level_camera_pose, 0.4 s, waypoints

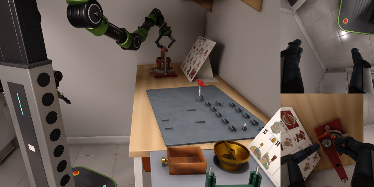R 171 244 1532, 1 100 -3, -97 2 24, 35, tips 0 -27 130, 12 25 131, -12 26 131. L -571 593 1313, 15 95 26, -48 30 -82, 126, tips 0 75 145, 12 -74 147, -12 -74 147. Base. Camera 1339, -1 36 93, 100 4 0
R543561633501600497403502524035t500500500i500500500m500500500 L357648578515595526452530418126t500500500i500500500m500500500 B500500500

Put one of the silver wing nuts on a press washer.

R543557633502600498403502524035m500499500
